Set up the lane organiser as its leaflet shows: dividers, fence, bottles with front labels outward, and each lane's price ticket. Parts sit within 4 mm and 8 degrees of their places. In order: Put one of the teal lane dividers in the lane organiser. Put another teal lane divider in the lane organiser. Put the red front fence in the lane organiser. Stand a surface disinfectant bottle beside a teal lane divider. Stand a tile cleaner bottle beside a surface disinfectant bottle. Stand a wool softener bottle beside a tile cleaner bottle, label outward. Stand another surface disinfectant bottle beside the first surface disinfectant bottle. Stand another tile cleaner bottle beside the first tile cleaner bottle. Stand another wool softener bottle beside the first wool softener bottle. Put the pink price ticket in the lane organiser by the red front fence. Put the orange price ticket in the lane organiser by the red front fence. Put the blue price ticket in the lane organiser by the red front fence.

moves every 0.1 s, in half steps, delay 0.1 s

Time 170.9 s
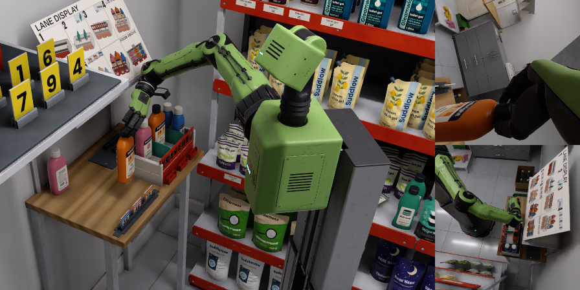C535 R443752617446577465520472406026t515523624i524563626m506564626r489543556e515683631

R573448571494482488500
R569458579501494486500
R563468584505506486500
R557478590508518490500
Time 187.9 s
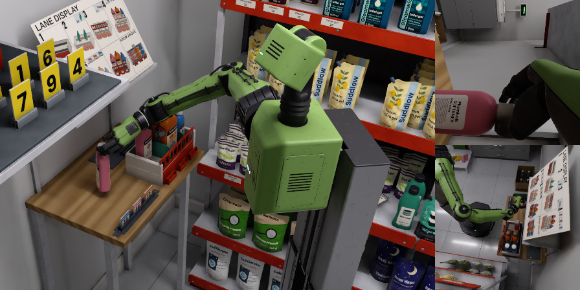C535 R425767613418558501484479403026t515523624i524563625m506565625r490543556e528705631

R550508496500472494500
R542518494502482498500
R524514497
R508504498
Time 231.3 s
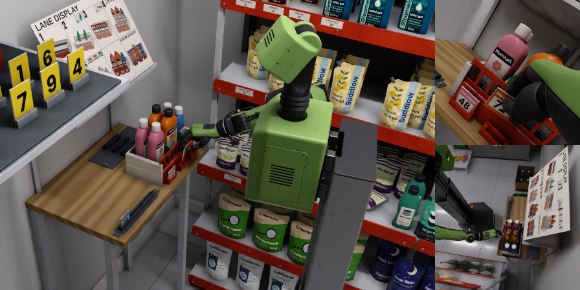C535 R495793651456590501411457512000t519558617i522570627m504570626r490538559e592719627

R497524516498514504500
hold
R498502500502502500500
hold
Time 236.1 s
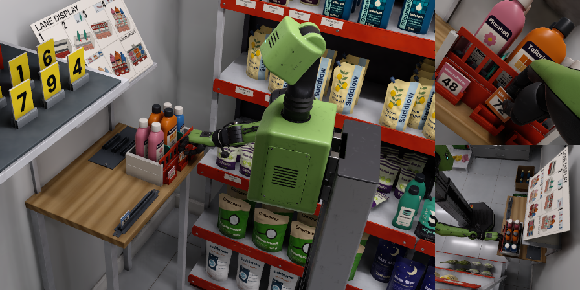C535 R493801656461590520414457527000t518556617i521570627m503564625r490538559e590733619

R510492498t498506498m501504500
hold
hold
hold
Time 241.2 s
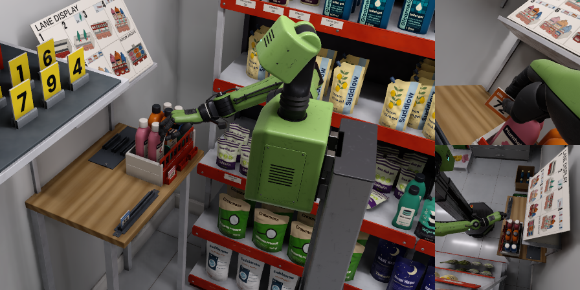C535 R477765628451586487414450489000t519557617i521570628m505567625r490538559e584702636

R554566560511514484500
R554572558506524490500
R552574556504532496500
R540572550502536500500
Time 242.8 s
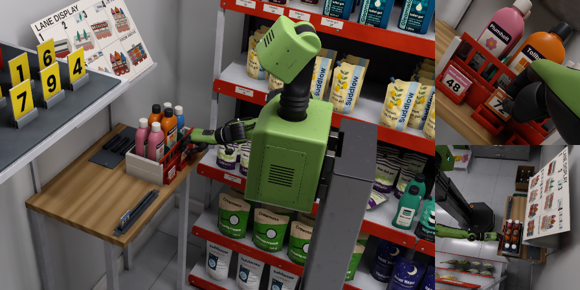C535 R494800656459590515412457521000t519557617i521570628m505567625r490538559e593728621

hold
hold
R500502502502500500500
R500504502
R500508500502500502500
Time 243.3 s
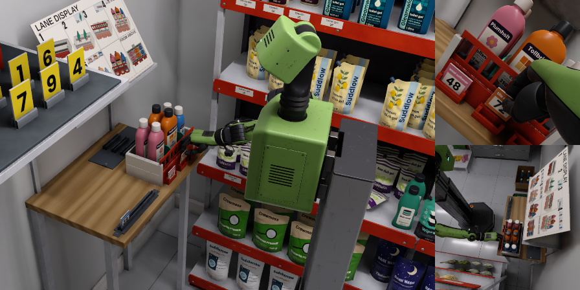C535 R494801656459590516413456521000t519557617i521570628m505567625r490538559e592730620

R498510498
R500512498502502502500
R500510500
R500506500
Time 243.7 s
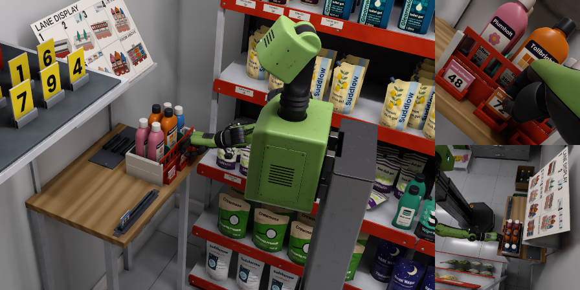C535 R494803656458589517413455521000t519557617i521570628m505567625r490538559e592733618

hold
hold
hold
R500506498
R500510496
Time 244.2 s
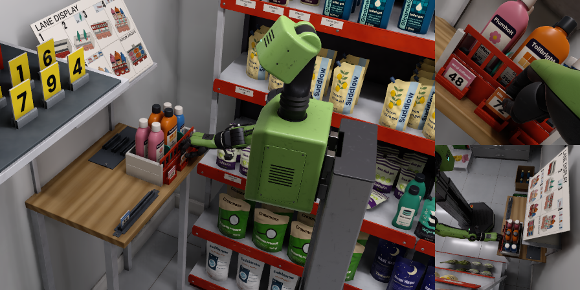C535 R494803656458589517413455521000t519557617i521570628m505567625r490538559e592733618

R500514498502502502500
R498512500
R500508500
hold
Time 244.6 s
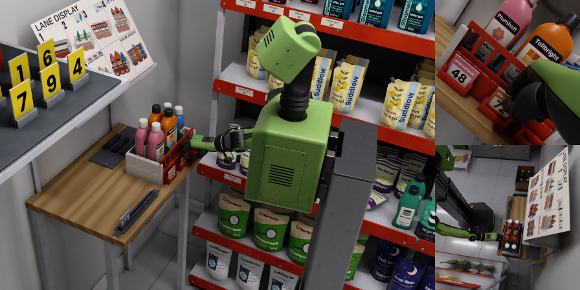C535 R494805655457588518414454522000t519558617i521570628m505567625r490538559e591736616

hold
Rt498489505i499503499m499502500
R500502498t497483507m498503500
R500502498t498482507i498503500m498503500
Rt498489504i500503500
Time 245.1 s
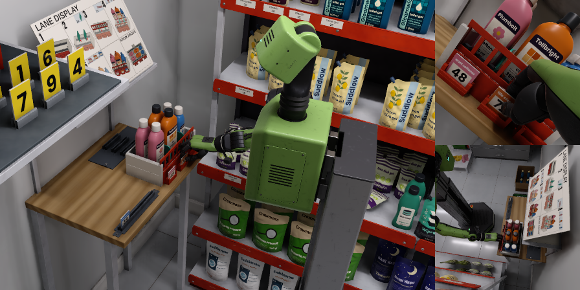C535 R494806655457588519414454522003t518553620i521572627m504569625r490538559e591737615

Rt499498501i501503500
Rt500502499i501503499m501500501
Rt501504499i501503499m502498501
Ri501503499m502497501
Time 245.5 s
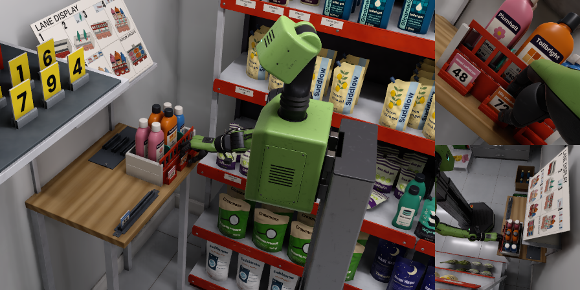C535 R494806655457588519414454522017t516540624i521574627m503570625r490538559e591737615

Rm502497500
Ri501501499
Ri500499500m500498499
Ri500498500m498499499
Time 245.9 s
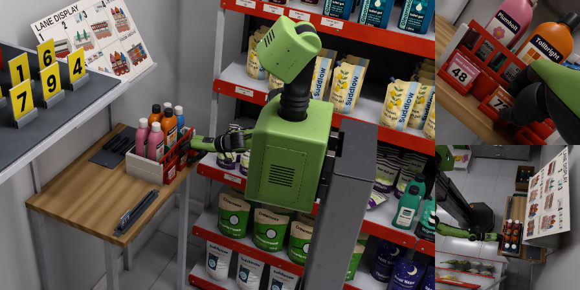C535 R494806655457588519414454522014t516543624i521574625m505568626r490538559e591737615

R500498498i499496500m498500499
R502484500498498498500i499498500m498501499
R504470500496494498500m499502499
R508462498496490496500i500501500
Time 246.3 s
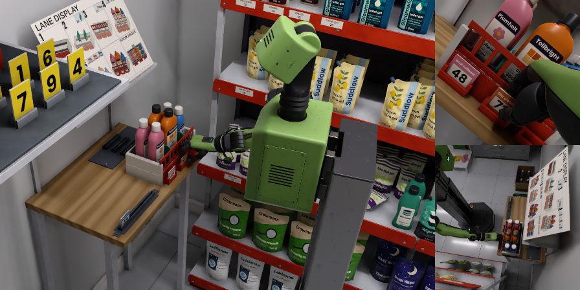C535 R494805655457589518414454522012t516543624i521572625m503569625r490538559e591735616

R512464496494490494500m501500500
R516472493492492492500t500499500m501499501
R518484491492492492500t499498500
R512494492t499497500
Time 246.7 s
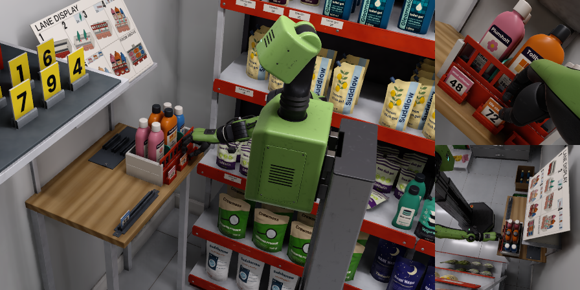C535 R496798655460591512411459518013t516543624i521572625m504569625r490538559e593725623

hold
hold
hold
Rt503516493i500506500m500504499
hold
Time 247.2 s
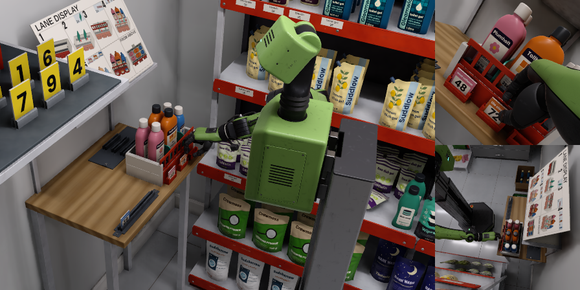C535 R498797653462592509410461517016t515540624i521572625m504569625r490538559e594721625

Rt503514493i500506500m500505500
Rt501506497m500506501
Rm500506501
Rm500506500
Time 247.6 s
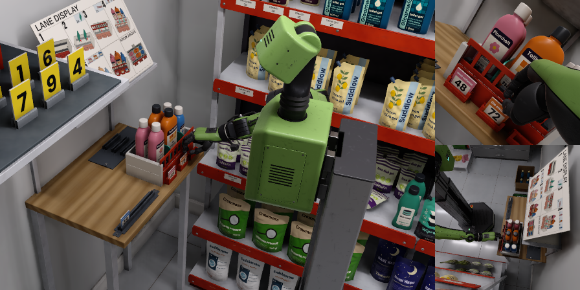C535 R498797654462592509410461517005t519557616i521579625m504575625r490538559e594722625

hold
hold
hold
R495502472502494502500
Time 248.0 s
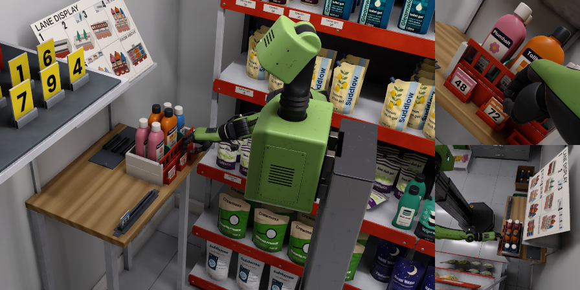C535 R498797654462592509410461517008t519558616i521580625m504581625r490538559e594722625

R488506442504488504500
R477506415506486510500
R468504401505488514500
R458500396503494516500
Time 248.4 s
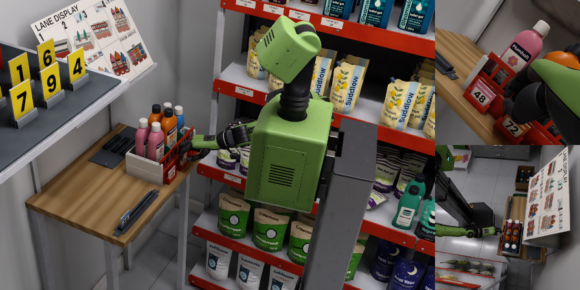C535 R494798641457590509411456509008t519558616i521580625m504581625r490538559e596726621

R452498398501500518500
R448496400499506516500
R444496404497510516500
R442494406494514512500
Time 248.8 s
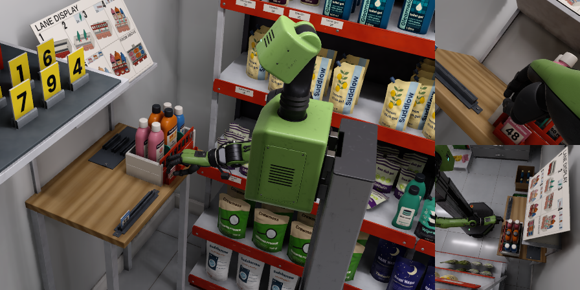C535 R485798622447584510416446509008t519558616i521580625m504581625r490538559e597742606

R440494406492516510500
R438494406490516506500
R438494406488514502500
R438492406488512498500
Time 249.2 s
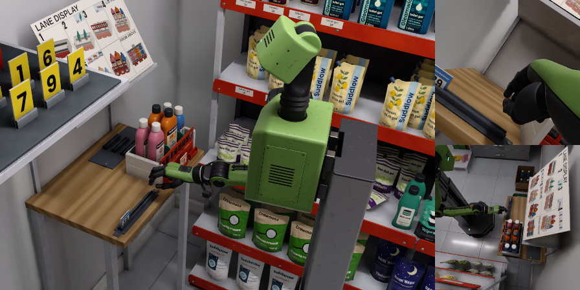C535 R470797600443581512422442522008t519558616i521580625m504581625r490538559e589759581

R439496408488508496500
R441502412488504492500
R445510420488500490500
R454518436492498492500
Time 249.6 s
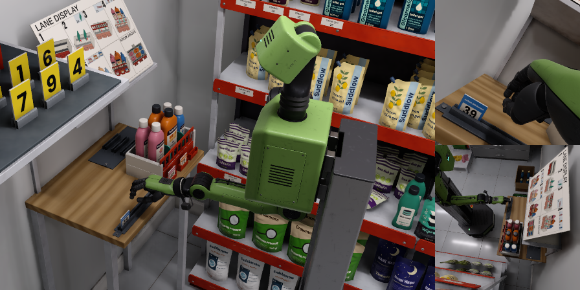C535 R457797581447585508420448530008t519558616i521580625m504581625r490538559e575766557

R466526457494498494500
R481520477498498496500
hold
hold
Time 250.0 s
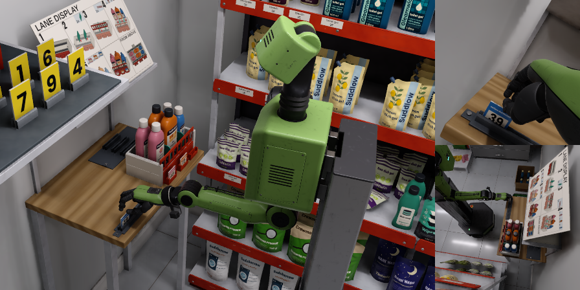C535 R451801573451587504418452531008t519558616i521580625m504581625r490538559e566767548

hold
R498514502
R496530504
R494536506
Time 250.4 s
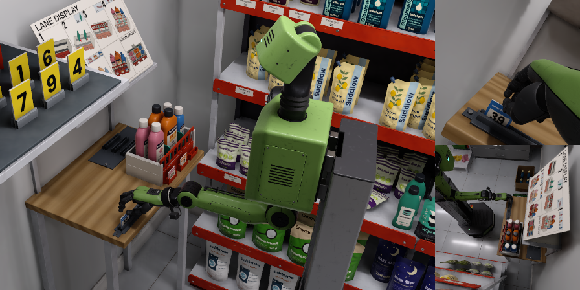C535 R451802573450587504418452531008t519558616i521580625m504581625r490538559e566767548

R494532504
R496520502
hold
hold
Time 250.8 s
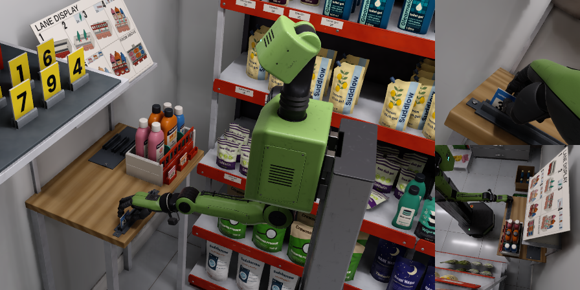C535 R450808574451587504418452531008t519558616i521580625m504581625r490538559e564767549

hold
Ri501497501m500496501
Ri502497501
Ri501497501m500495501
Ri500497501m500495500
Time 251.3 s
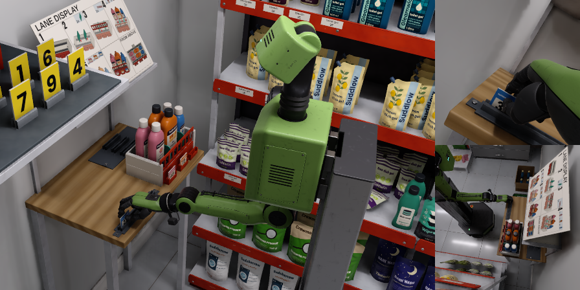C535 R450808574451587504418452531005t519558616i522577626m504577626r490538559e564767549

Ri500497501m500494500
Ri500497501m500494499
Ri500496500
Ri500495500
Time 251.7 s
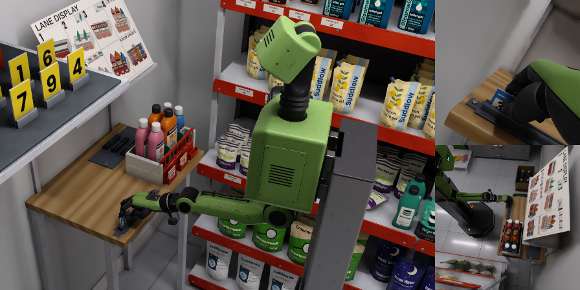C535 R450808574451587504418452531000t519558616i522574628m504570626r490538559e564767549

Ri500495500
Rt500501499i500496500
Rt500502499i499495500
Rt501503498i499495499
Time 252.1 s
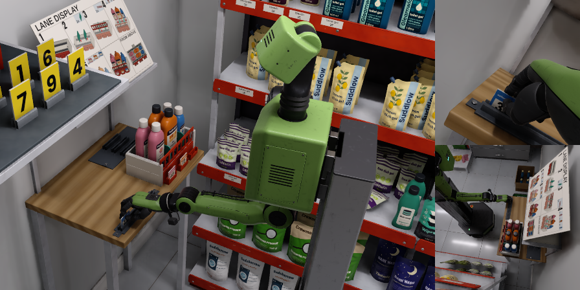C535 R450808574450587504418452531000t519557616i522571628m504569625r490538559e564767549

R500498500
R500486500t501504499
R500472500
R500466500502500502500
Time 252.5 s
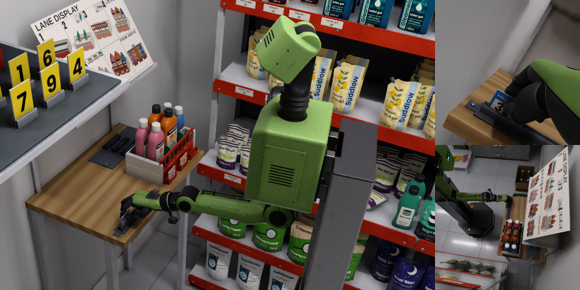C535 R450806574451587504418452531000t519557617i522569627m504569625r490538559e564767549

R500468504502500504500
R503470514502502508500
R511468528502504512500
R520462551505504518500
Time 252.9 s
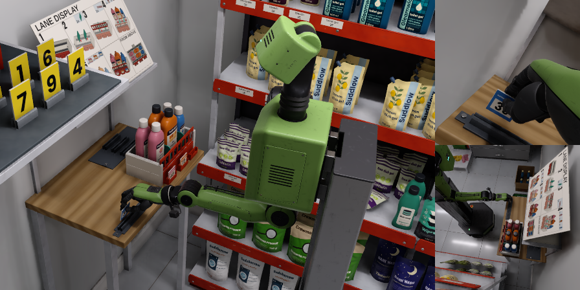C535 R450799576447585506420448531000t519557617i522570627m504569625r490538559e566767549

R529458569507502524500
R539458584511498528500
R545458592513490531500
R546460596515484527500
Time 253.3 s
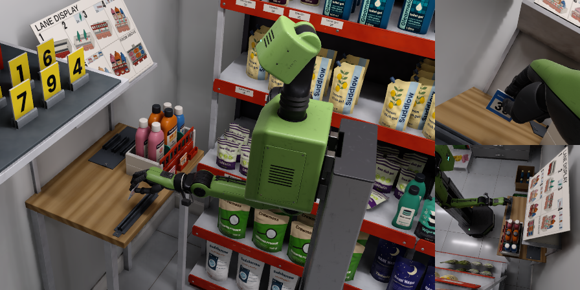C535 R457790591433573510431433527000t519558617i522570627m504569625r490538559e575766563

R547464594515476521500
R549468594515472515500
R553472594514468507500
R555474594512468498500
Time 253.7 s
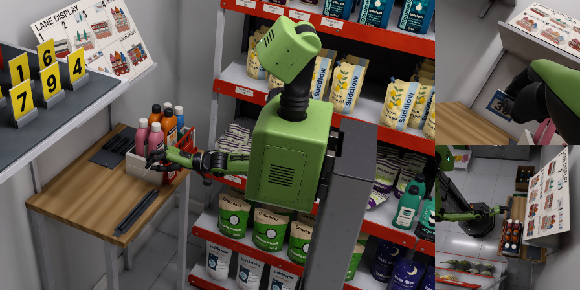C535 R466783609423563505437423510000t519557617i522570627m504569625r490538559e587755593

R559478592508470490500
R559484592507474484500
R558490594503480480500
R558500594501488476500
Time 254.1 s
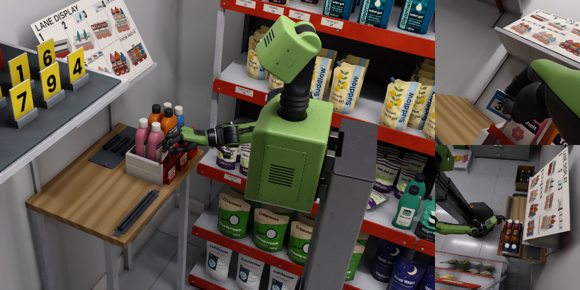C535 R480778630428569491432427489000t519558617i522570627m504570625r490538559e591733618

R561510590497496476500
R559522588495508478500
R557532586493518480500
R551540584493528482500
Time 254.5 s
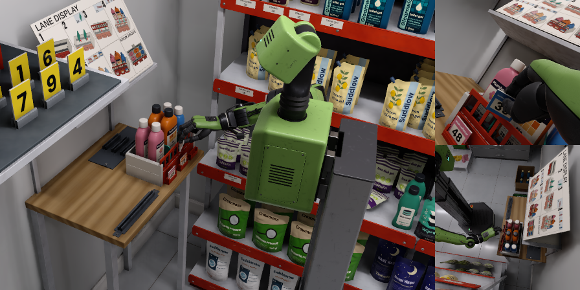C535 R491781647439578488422438489000t519558617i522570627m504570625r490538559e590719628

R545546580492534488500
R535552571492538492500
R528554561494538496500
R514550547496534500500
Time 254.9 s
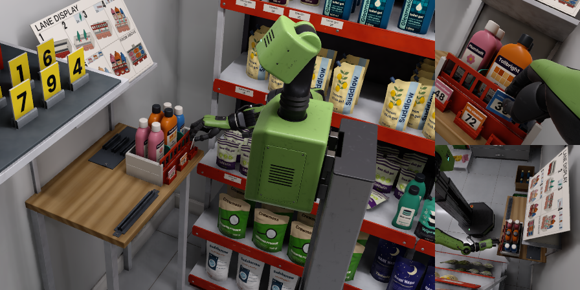C535 R502792666445584497417446515000t519558617i522570627m504570625r490538559e590721627

R503544532498528500500
R497526518500518500500
R498510506
hold
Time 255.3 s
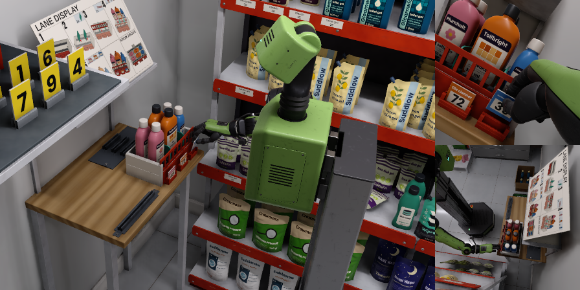C535 R503799672445584505421446529000t519558617i522570627m504570625r490538559e588730622

hold
R498502502502502498500
R494504502502504496500
R494508502504506496500
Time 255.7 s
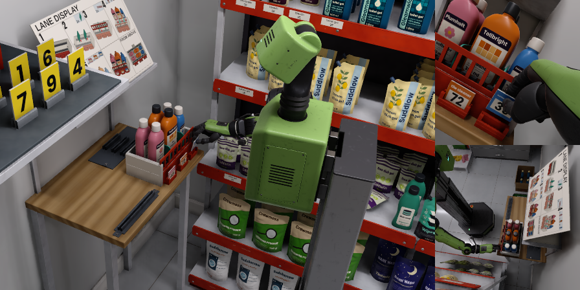C535 R503799672446584506420447529000t519558617i522570627m504570625r490538559e588730622

R494510502
R496506502502504498500
hold
R500500500500500500500
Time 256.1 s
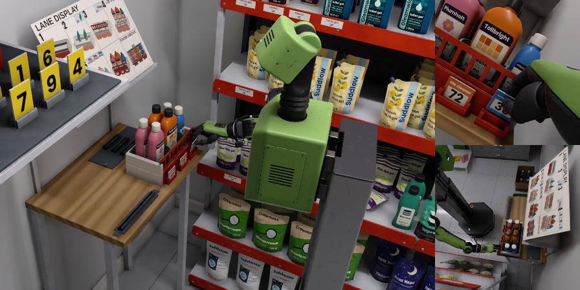C535 R502801673448585509420448531000t519558617i522570627m504570625r490538559e588731621

hold
hold
R498500500
R498502498500502498500
R498506498502502498500
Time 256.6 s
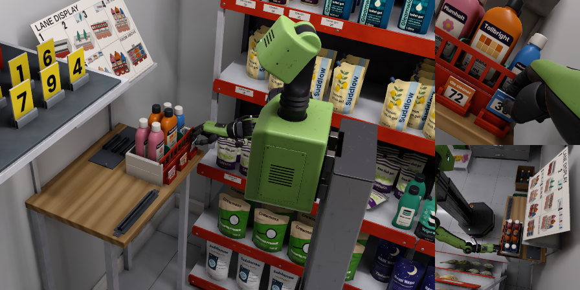C535 R502801673448585509421448531000t519558617i522570627m504570625r490538559e588732621

R500510498502502500500
R500512498
R500510498502502500500
R500506500
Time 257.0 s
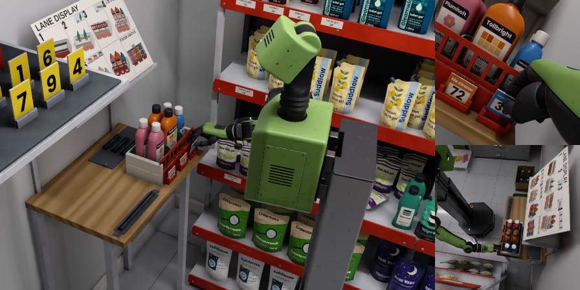C535 R502803673448585511421448532000t519558617i522570627m504570625r490538559e587733620

hold
hold
hold
R500506498
R500512498502502500500
